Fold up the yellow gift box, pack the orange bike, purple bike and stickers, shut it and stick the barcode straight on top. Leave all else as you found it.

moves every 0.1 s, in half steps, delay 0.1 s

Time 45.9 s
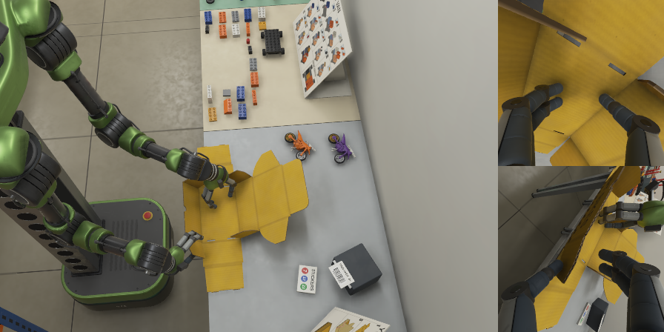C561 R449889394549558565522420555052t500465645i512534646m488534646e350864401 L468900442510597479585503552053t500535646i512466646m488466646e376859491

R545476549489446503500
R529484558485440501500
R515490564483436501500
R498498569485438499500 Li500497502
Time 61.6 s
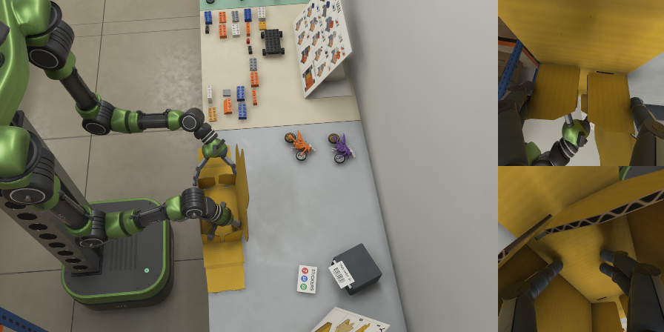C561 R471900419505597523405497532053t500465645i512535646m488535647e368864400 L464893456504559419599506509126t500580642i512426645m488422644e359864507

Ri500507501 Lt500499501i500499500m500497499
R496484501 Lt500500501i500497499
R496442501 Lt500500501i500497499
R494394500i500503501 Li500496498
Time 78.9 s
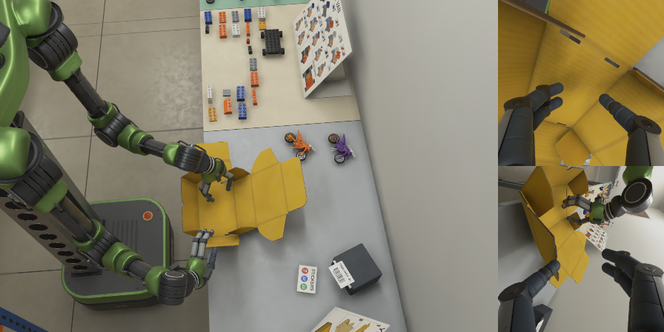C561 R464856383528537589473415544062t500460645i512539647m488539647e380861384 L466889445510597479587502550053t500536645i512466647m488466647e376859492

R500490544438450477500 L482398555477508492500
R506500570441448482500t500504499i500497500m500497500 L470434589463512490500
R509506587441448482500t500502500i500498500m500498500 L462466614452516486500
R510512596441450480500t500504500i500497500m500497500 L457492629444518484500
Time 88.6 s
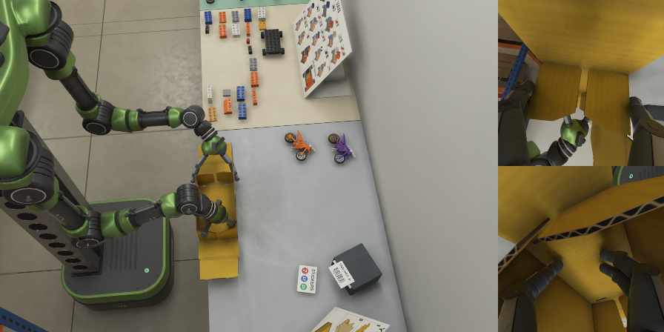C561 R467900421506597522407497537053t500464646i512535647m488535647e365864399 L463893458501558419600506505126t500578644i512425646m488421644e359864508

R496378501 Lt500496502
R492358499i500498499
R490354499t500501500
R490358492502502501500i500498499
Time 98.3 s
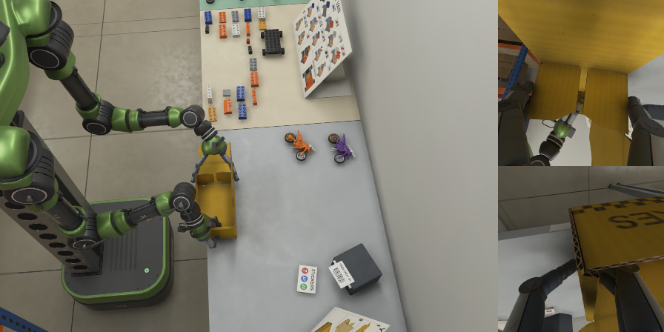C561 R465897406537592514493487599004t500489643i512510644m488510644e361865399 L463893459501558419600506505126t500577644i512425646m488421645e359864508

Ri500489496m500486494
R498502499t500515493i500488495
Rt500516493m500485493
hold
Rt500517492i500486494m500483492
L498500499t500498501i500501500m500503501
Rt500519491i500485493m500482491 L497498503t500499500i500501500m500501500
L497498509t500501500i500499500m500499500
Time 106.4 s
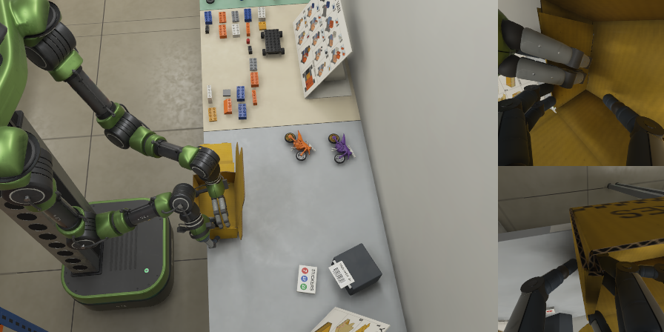C561 R465897406537592515493487599005t500488644i512510645m488511645e362865399 L472889418523569431500570571070t500542646i512453646m488456647e387854486

Lm500534492
Lm500535492
hold
Li500545490m500535491
Lm500536491
Rt500503499i500497500m500493497
Rt500502499i500498500m500494498 Lm500536491
Ri500499500m500495498 L495546515m500537491
Rt500501500m500496499 L495548515m500537490
Rt500501500i500499500
Ri500499500m500497499 L495550515m500538490
R504502501t500501500i500501500m500498499
Rt500499500
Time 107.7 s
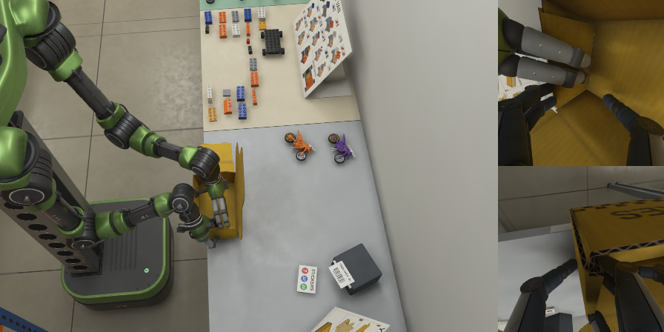C561 R465897406537591515493486599008t500487645i512512646m488512646e362865399 L472889418523569431500571571069t500542646i512454645m488456647e387854486

Rm500499500 Lm500539490
Ri500498500m500498500
Rt500501500
Rt500502500 Lm500540490
Ri500498499
hold
Li500544491m500541489
R506504500i500499500m500499500
R508506501
R508506501501500503500t500501500
Rt500499500i500499500m500499500 Lm500542489
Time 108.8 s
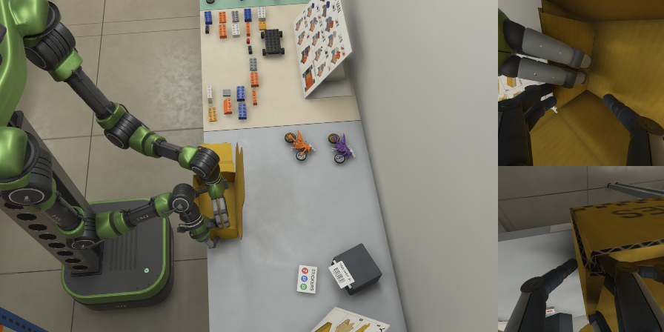C561 R465897406537591515493486599007t500487645i512511647m488512647e362865399 L472889418523569431500571571069t500542646i512454645m488457647e387854486

hold
hold
Rt500501499 L495546515
Rt500504499i500497499m500497499 L494540513
Rm500496499 L496522507
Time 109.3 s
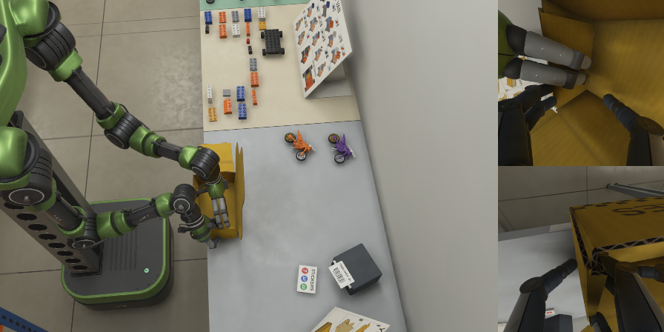C561 R465897406537592516493486599008t500486645i512511647m488512647e362865399 L472889418523569431500571571069t500542646i512454646m488457647e387854486

Rt500505499i500495498m500495498 L496502501
R504502501t500505498m500495498 L496482494
Rt500505497i500493497m500493497 L497468497
Rt500505498i500491497m500491497 L496448520i500531492m500523493
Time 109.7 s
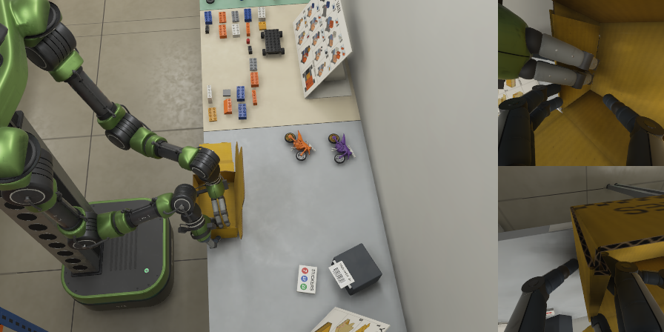C561 R466897407536592516493486599005t500490644i512512647m488513647e363865399 L472886417522572434498568573050t500542646i512467646m488484642e389853484

Rt500506498i500491497m500491497 L492426544507502498500t500499500i500528491m500481506
Rt500507497 L486422561504514487500t500503500i500486504m500470509
Ri500493497 L474440571501526477500t500495500i500476507m500476506
L468464571499534470500t500503500i500467507m500479502
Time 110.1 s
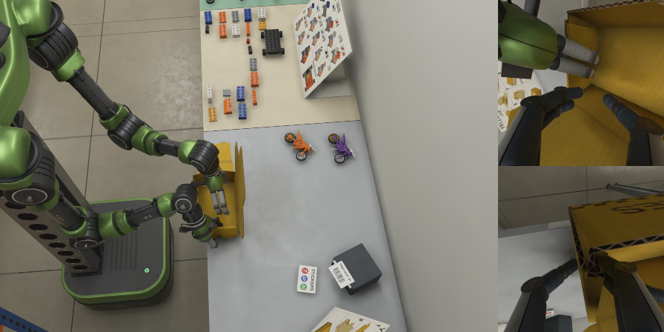C561 R467897406536592516493486599005t500489644i512510646m488511646e363865399 L472877422522574436500566575040t500542646i512491640m488478644e389853485

Rt500504498i500496498m500495498 L466480569499540466500t500498500i500482503m500492501
L466488564499542464500t500507500i500483501m500488501
L466492563499542464500t500502500i500494500m500496500
L465494560497542463500t500510500i500488500m500489500
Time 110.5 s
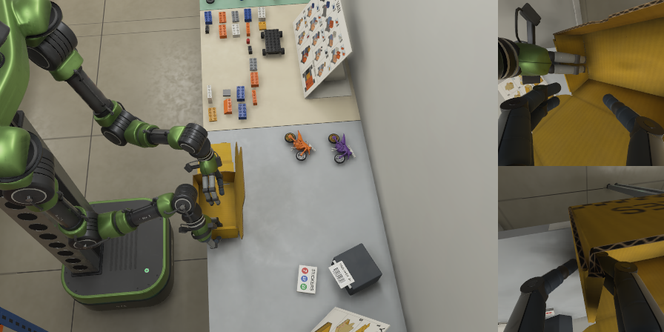C561 R466897406536592516493486599005t500488644i512510646m488511646e362865399 L466872434520569431530563572068t500544646i512459647m488458647e378859495

L465496560497542463500t500504500i500495500m500496500
L465496560497542463500t500510500i500489500m500490500
L467494561497542463500t500505499i500495499m500495499
L467494561497542463500t500509499i500491499m500491499
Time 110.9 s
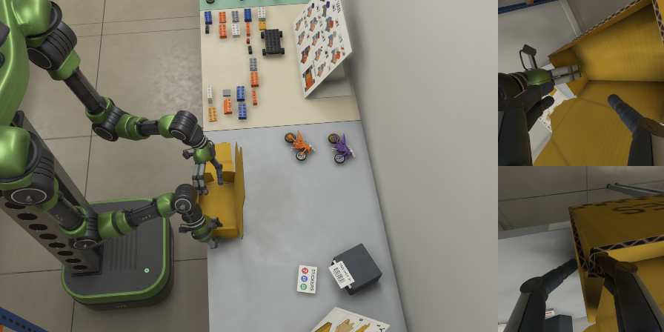C561 R466897406536592516493486599005t500488644i512510646m488511646e362865399 L461871443517565426558555561086t500552646i512449647m488449647e367863502

L468494559499542464500t500505500i500495500m500495500
L469496555499540466500t500507500i500493500m500493500
L472500552498538468500t500503500i500497500m500497500
L478506546499534472500t500506500i500494500m500494500
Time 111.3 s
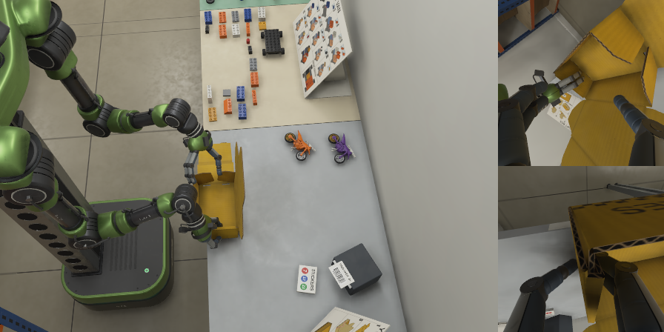C561 R466897406536592516493486599005t500488644i512510646m488511646e362865399 L456870452511562422579541544101t500560645i512442647m488442647e358864506

L482510540498528474500t500504500i500496500
L487516534499524478500t500506500i500493500m500493500
L490520530498522480500i500496500m500496500
L493522527499520483500t500505500i500494500m500494500
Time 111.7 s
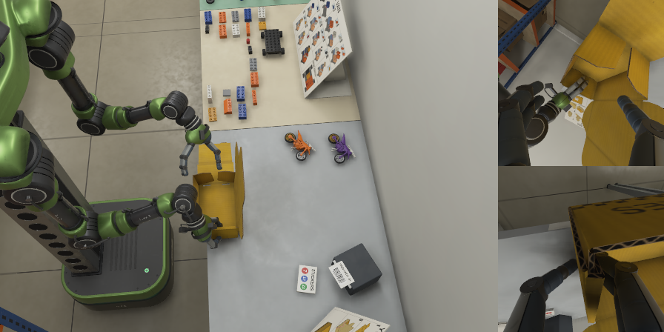C561 R466897406536592516493486599005t500488644i512510646m488511646e362865399 L453872458507560420590530530114t500566645i512435647m488435647e353865508

L494524525499520483500t500504500
L494524525499518485500t500505500i500495500m500495500
L494524525499518485500t500504500
L494522525499518485500t500505500i500495500m500495500
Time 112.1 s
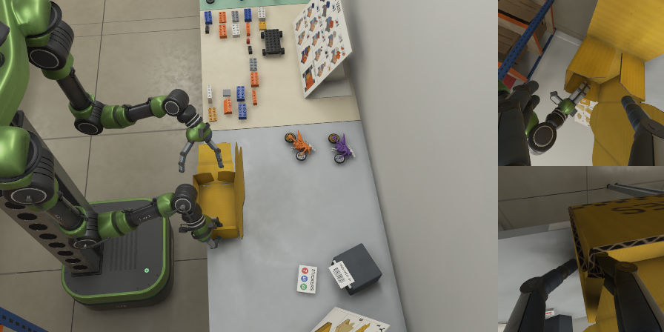C561 R466897406536592516493486599005t500488644i512510646m488511646e362865399 L452875462504559420595523521124t500571645i512430647m488430647e351865508

L494524523499518485500i500497499m500497499
L494524523499518485500t500505498i500495498m500495498
Rt500506498m500494498 L497524522499516485500
Rt500507497i500494498 L502524520501516485500t500505497i500494497m500495497
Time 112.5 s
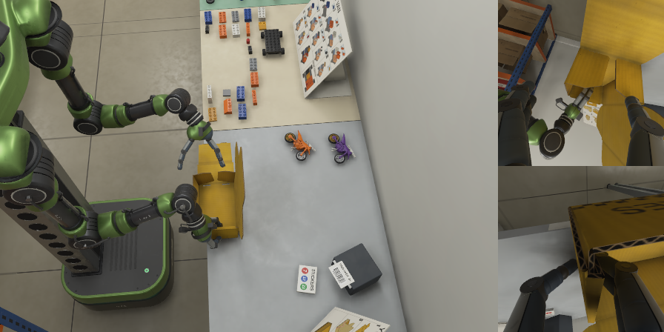C561 R466897406536592516493486599005t500488644i512510646m488511646e362865399 L451879466501559419598515511126t500576645i512425646m488425646e350865508

Rt500508497m500493497 L505524516500514487500i500496498
L511524512499512489500t500505497i500495497m500495497
Rt500507498 L516524508501508492500
Rt500508497 L525524500t500505496i500494496m500494496
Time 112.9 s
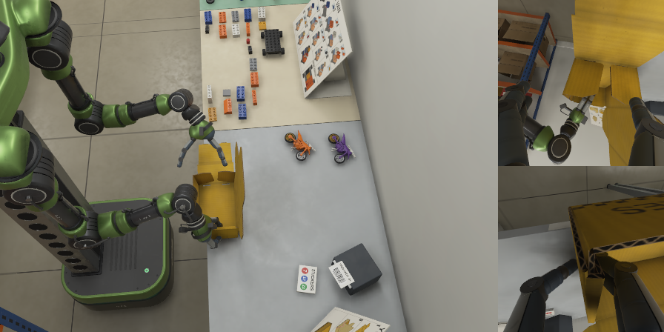C561 R466897406536592516493486599005t500488644i512510646m488511646e362865399 L452884469498558419600507502126t500583641i512419643m488419643e351865508

L531524496t500503498i500497498m500496498
L534526492501502498500t500506496i500494496m500494496
L537526491t500504497i500496497
L537526489t500506495i500494495m500494495
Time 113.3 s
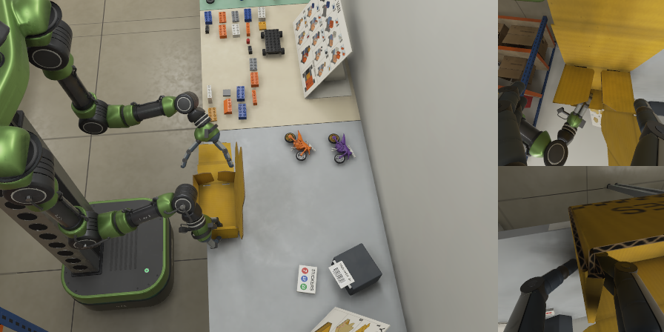C561 R466897406536592516493486599005t500488644i512510646m488511646e362865399 L457888468497559419600505501126t500588638i512413639m488413639e356864509

L536524487
L526518479t500503498
L516512472
L506508464
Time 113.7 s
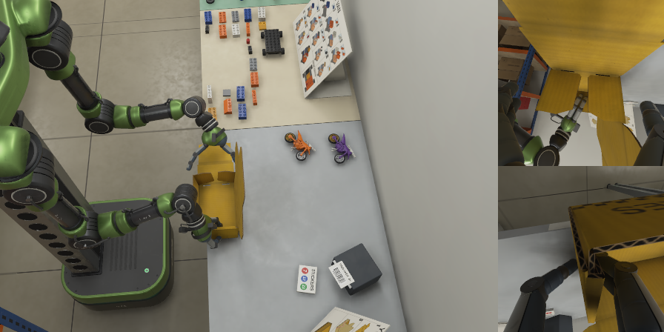C561 R466897406536592516493486599005t500488644i512510646m488511646e362865399 L462891466497559419600505500126t500592634i512409635m488409635e360864509

L503506461
L499506458
L501506460
L499504470
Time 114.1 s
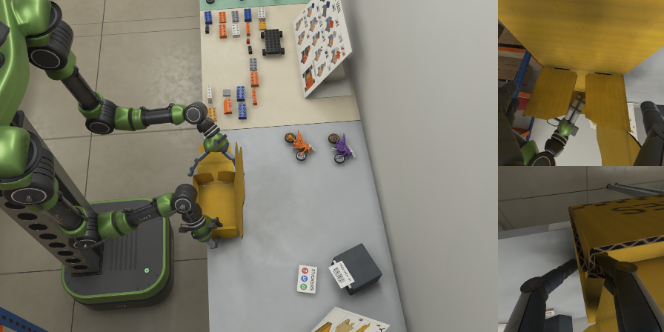C561 R466897406536592516493486599005t500488644i512510646m488511646e362865399 L464893460497559419600505501126t500593634i512408635m488408635e361864508

hold
hold
hold
hold
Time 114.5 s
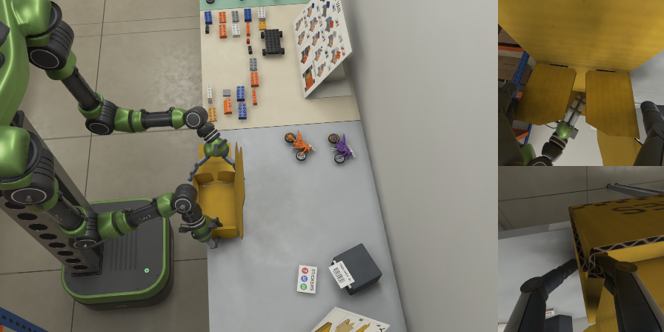C561 R466897406536592516493486599005t500488644i512510646m488511646e362865399 L464893457497559419600505501126t500593634i512408635m488408635e361864507

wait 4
Lt500491506i500509506m500508506
L497498501t500498502i500502501m500501501
L499498504t500496503i500503502m500504502
L498498506t500494503i500504502m500506503
Lt500490504i500507503m500508504
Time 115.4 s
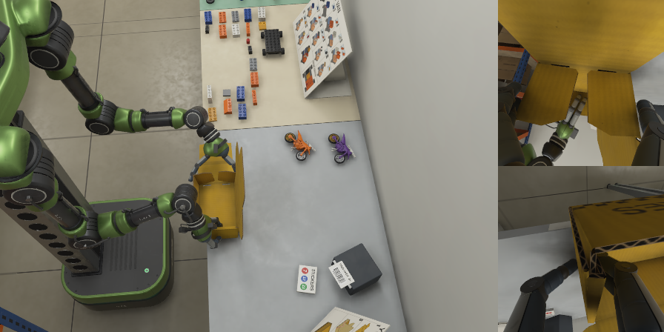C561 R466897406536592516493486599005t500488644i512510646m488511646e362865399 L464893457497559419600505501126t500588637i512412638m488411637e361864507

L499496504
Lt500492504i500507504m500509505
L499498504
Lt500487507i500512507m500515508
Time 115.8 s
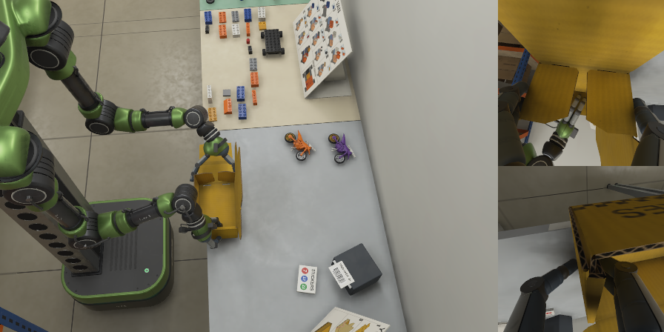C561 R466897406536592516493486599005t500488644i512510646m488511646e362865399 L464893458498559419600505501126t500580641i512421642m488416640e361864507

Lt500491505i500508505m500511506
Lt500491505i500509505m500511506
L498500499t500496503m500507504
Lt500497502i500506503m500506504
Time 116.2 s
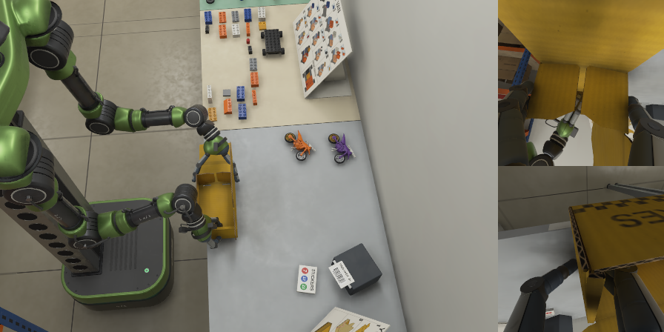C561 R466897406536592516493486599005t500488644i512510646m488511646e362865399 L464893458497559419600505501126t500575645i512425646m488422644e361864508

Lt500498501i500505502m500505503
Li500503501m500505502
Lm500505502
Lt500498501
Li500502501m500504502
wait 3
R498502499498500499500t500515493i500488495m500488495
R496502501t500523487i500482491m500481491
R496504501496500499500t500524487i500481491m500480491 Lt500498501
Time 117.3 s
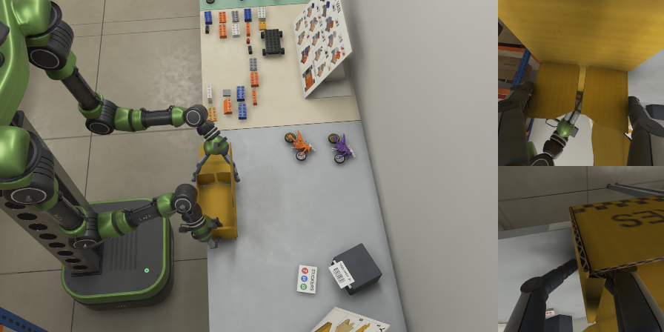C561 R466898406537592515493486599003t500489643i512509646m488510646e362865399 L464893459497559419600505500126t500576645i512425646m488421644e361864508

R496504501494500500500m500480490 Li500502501
R496506501490500499500
R497510501487500500500i500481491
R497512501487500500500
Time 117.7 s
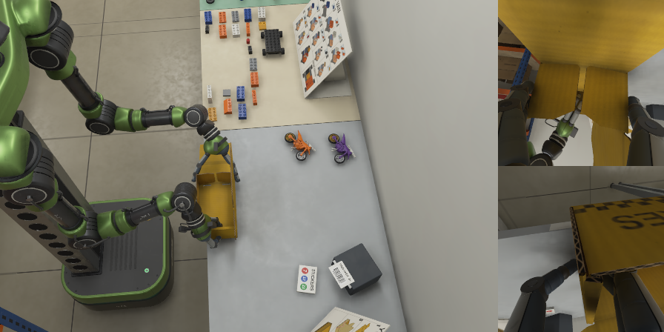C561 R466898406537592511493491599003t500490643i512509646m488510645e362865399 L464893459497559419600505500126t500577645i512425646m488421644e361864508

R497514501487500500500
R497518501487500500500
R497520501487500500500
hold
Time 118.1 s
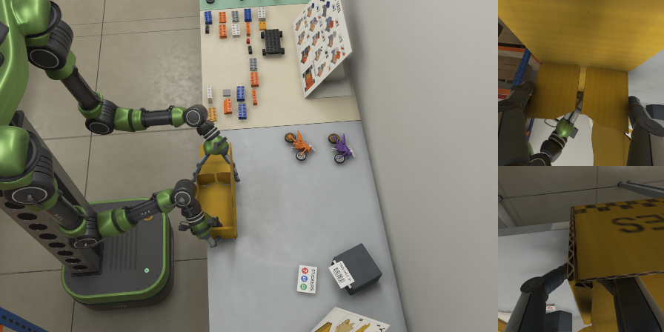C561 R466898406538592505493498600003t500489643i512509645m488509645e362864399 L464893459497559419600505500126t500577645i512425646m488422644e362864508

hold
hold
hold
R501500498500500500500
hold
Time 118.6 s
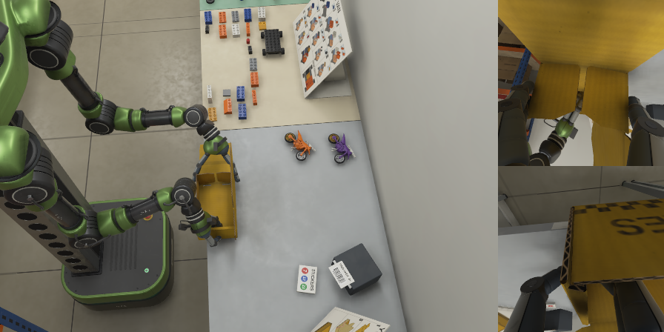C561 R466898407539592503493500600003t500489643i512509645m488509645e362865399 L464893459497559419600505500126t500577645i512425646m488422644e362864508

hold
hold
R498500499
hold
hold
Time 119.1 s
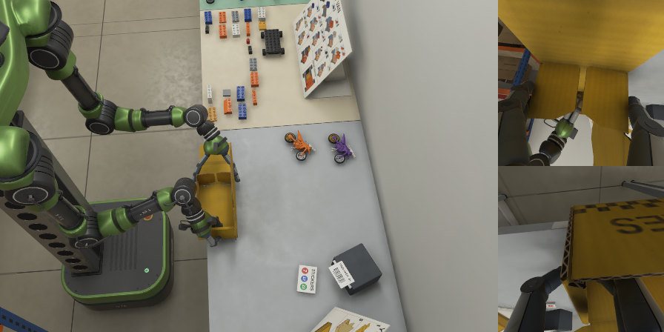C561 R466898406539592503493499600003t500489644i512509645m488509645e362865399 L464893458497559419600505500126t500577645i512425646m488422644e361864508

R498500499
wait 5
R498504499t500519490i500484493m500485494
R496514499499500502500t500515493i500488495m500489496
R496518501t500508497i500493498m500494498
Rt500501500i500499500m500499500
R496514501t500499500i500501500m500501500
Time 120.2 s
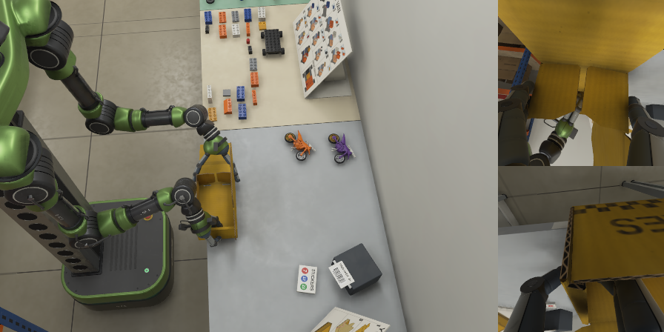C561 R466898406539592503493499600004t500489644i512510645m488509645e362864399 L464893458497559419600505501126t500577645i512425646m488422645e361864508

R498508499499500502500t500498500i500502500m500502500
R498498499t500497500i500503500m500504500
Ri500503500
Ri500503500
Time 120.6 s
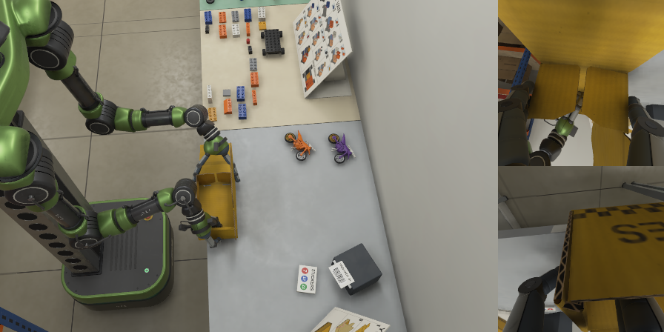C561 R466899406537593503493500600010t500485644i512512646m488513645e362865399 L464893458497559419600505500126t500577645i512425646m488422645e361864508

Ri500503500m500502500
Rt500499500i500503500m500503500
Rt500498501i500503501m500503501
Rt500498501
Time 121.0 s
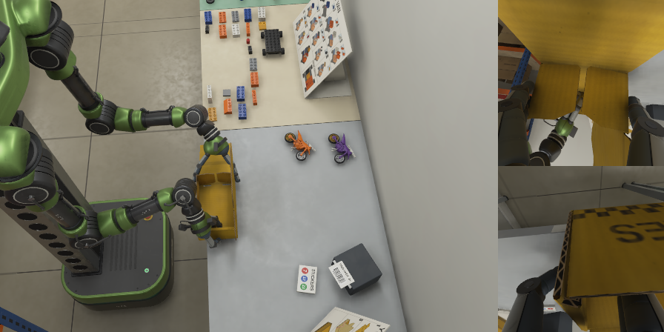C561 R466899406538593503493500600015t500484644i512516646m488515646e362865399 L464893458497559419600505501126t500577645i512425646m488422645e361864508

Rt500498501m500502501
Ri500501500
R496498501
R494496500
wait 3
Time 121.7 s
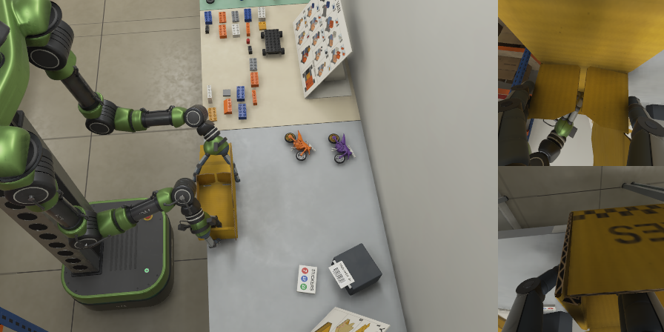C561 R465899406538593503493500600019t500482645i512518646m488518647e362865399 L464893458497559419600505501126t500577645i512425646m488422645e361864508

R496488499t500497500i500502500m500502500
R496478501t500496500i500504500m500504500
R494468500t500495500i500505500m500505500
R496464501
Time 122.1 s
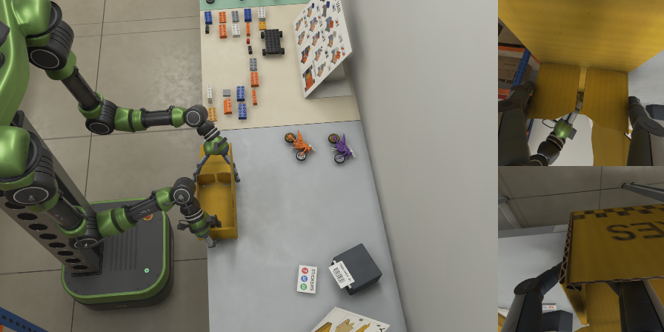C561 R465896406538593503493500600026t500478645i512521647m488521647e362865399 L464893458497559419600505501126t500577645i512425646m488422645e361864508

R496462499502500501500t500495500i500505500m500505500
R497462497504500501500
R501462496509500503500t500495500i500505500m500505500
R504462493515500505500
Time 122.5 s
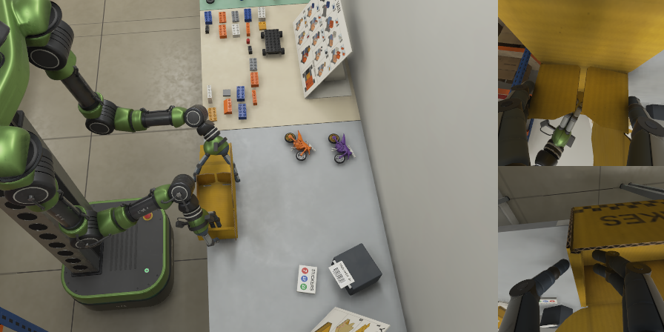C561 R464891406537593504493499600034t500473646i512525647m488525647e363865400 L464893458497559419600505501126t500577645i512425646m488422645e361864508

R507460492521500507500t500495500i500505500m500505500
R510460489527500507500
R511460487529500508500t500495500i500505500m500505500
R509464484531498508500
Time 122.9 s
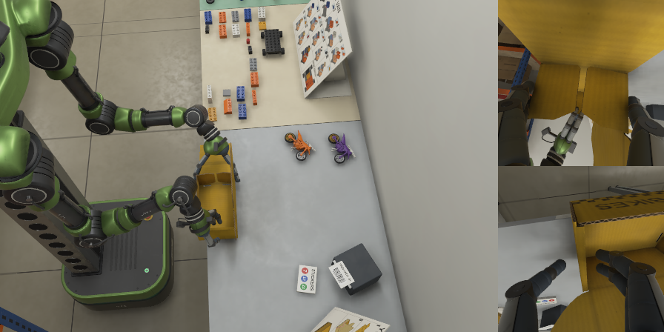C561 R466884405533593517494484599046t500468646i512531647m488531647e368864400 L464893458497559419600505501126t500577645i512425646m488422645e361864508

R509470480533498509500t500495500i500505500m500505500
R507476473535498510500
R506488464535500510500t500496500i500505500m500505500
R503500461531500508500
